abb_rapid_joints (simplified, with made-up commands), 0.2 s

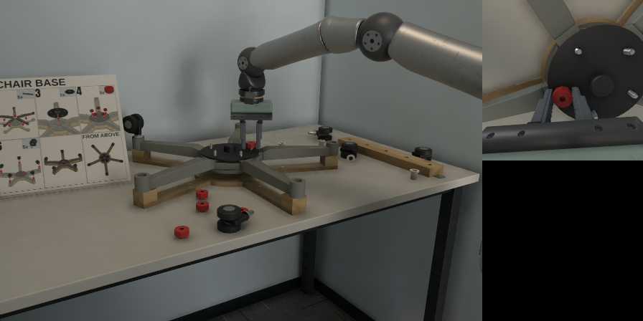R joints 2 66 -8 43 8 72 47, 753 -65 83, 0 0 -100, 82 57 0, 29. Torso joints 460. Camera 75 974 427, 54 -79 -30, -82 -57 1
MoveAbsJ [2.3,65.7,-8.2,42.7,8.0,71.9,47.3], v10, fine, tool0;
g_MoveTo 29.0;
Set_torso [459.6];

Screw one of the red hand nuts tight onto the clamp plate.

MoveAbsJ [0.7,65.9,-12.6,42.8,12.1,72.1,71.8], v100, fine, tool0;
g_MoveTo 0.0;
